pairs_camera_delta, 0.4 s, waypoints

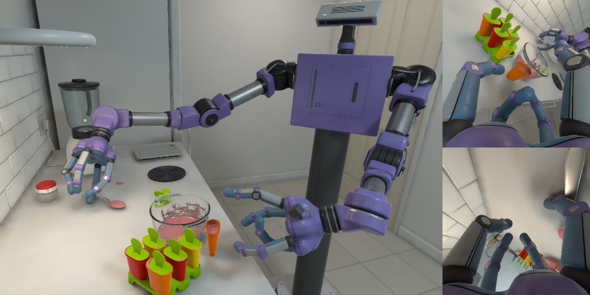R -431 132 860, -11 88 -47, 99 15 4, 30, tips 0 -25 179, 87 0 180, 0 25 179, -25 0 179. L 56 205 668, -91 25 32, -33 -92 -22, 65, tips 0 110 179, 47 0 179, 0 25 125, -47 0 179. Camera 497, 3 -95 -32

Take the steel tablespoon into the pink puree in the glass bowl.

R: position x=+62 y=-21 z=+76 rotation rx=+3.4 ry=-8.1 rz=-3.0 grip=-1 thumb thumb_x=+0 thumb_y=+0 thumb_z=+0 index index_x=+1 index_y=+0 index_z=+0 middle middle_x=+0 middle_y=+0 middle_z=+0 ring ring_x=+0 ring_y=+0 ring_z=+0 | L: position x=+0 y=+0 z=+0 grip=-1 thumb thumb_x=+0 thumb_y=+0 thumb_z=+0 index index_x=+0 index_y=+0 index_z=+0 middle middle_x=+0 middle_y=+0 middle_z=+0 ring ring_x=+0 ring_y=+0 ring_z=+0
